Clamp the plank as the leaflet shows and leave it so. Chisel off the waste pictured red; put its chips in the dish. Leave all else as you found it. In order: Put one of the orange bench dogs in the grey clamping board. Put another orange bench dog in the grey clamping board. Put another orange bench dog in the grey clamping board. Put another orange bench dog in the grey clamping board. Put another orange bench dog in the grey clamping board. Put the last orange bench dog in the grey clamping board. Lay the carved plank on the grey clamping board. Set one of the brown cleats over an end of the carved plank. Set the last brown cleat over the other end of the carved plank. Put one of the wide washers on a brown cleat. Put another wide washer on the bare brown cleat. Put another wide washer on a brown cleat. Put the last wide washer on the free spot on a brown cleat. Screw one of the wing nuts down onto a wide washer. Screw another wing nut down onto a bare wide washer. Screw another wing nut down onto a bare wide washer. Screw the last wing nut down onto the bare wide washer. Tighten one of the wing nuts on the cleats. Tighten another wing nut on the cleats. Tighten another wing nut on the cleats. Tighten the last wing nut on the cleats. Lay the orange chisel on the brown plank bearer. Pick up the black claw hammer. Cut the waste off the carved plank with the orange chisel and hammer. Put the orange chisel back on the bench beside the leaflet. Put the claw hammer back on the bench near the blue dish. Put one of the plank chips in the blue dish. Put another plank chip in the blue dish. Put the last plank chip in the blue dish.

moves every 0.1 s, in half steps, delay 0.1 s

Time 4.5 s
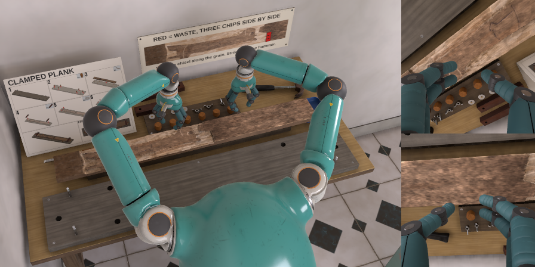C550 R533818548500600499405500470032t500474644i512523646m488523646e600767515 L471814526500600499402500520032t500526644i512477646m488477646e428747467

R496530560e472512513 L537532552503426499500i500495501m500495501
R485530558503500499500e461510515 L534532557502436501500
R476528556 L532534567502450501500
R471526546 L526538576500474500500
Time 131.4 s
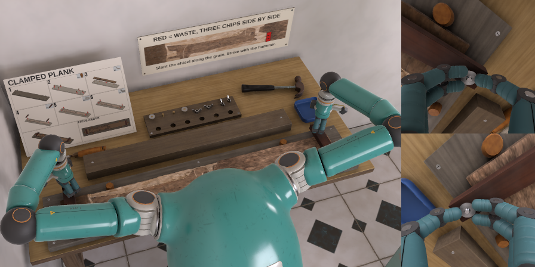C550 R604835534500600500476500403013t500483630i512513631m488513631e639762470 L383834466500600500426500568011t500517630i512492631m488488631e382763392

R500506500 L500506500
hold
Lt500496498
Li500503498m500504498
Rt500503499i500497499m500497499
Rt500501500i500499500m500499500 Lt500498498i500499499m500500499
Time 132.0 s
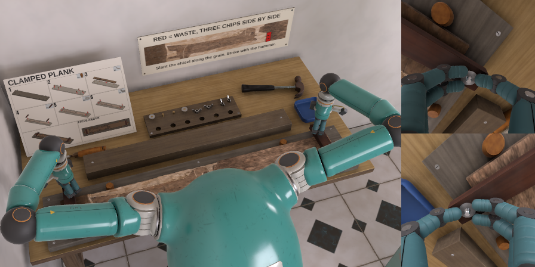C550 R604836534500600500476500403013t500483630i512513631m488513631e639762470 L382835466500600500426500568011t500518630i512492631m488488631e382763393

Rt500499500i500501500m500501500 Lt500503500i500492500m500495500
Rt500498500i500502500m500503500 Lt500506501i500487500m500491500
Rt500496500i500504500m500504500 Li500487500m500490500
Rt500495500i500505500m500505500 Lt500506501i500490500m500491500
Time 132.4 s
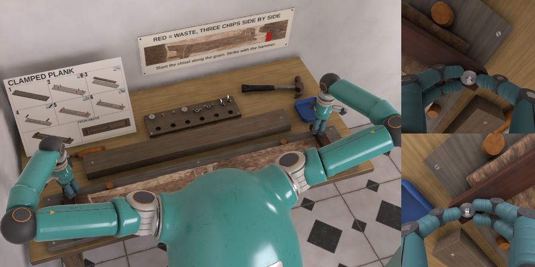C550 R604836534500600500476500403017t500481630i512515631m488515631e639762470 L383835466500600500426500568023t500521630i512482630m488481630e382763393

Rt500493501i500507500m500507500 Li500493500m500496500
Lt500504500m500499500
Rt500496501 Li500497500
Rt500497500 Lt500502500
